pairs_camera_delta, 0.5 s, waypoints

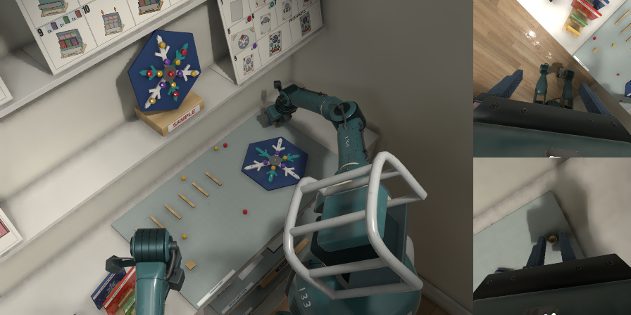R 142 -139 1830, -19 34 92, 86 -40 33, 26. L -147 288 1015, 1 64 77, 27 -75 61, 110. Base. Camera 1354, -1 -64 -77

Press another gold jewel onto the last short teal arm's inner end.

R: position x=+0 y=+2 z=+2 rotation rx=+0.0 ry=+0.0 rz=-0.1 grip=-26 | L: position x=+0 y=+0 z=+0 | base forward=+0 left=+0 turn_left=+0.0
